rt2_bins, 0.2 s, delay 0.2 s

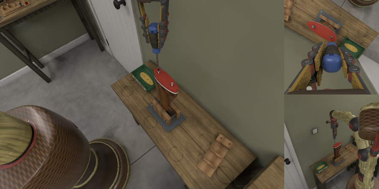R 562 -283 500, 1 -1 -100, -31 95 -1, 30. Base. Camera 267 -522 813, 32 40 -86, 62 -78 -13

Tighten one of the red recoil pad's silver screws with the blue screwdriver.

0 128 128 134 129 128 105 255 128 128 128
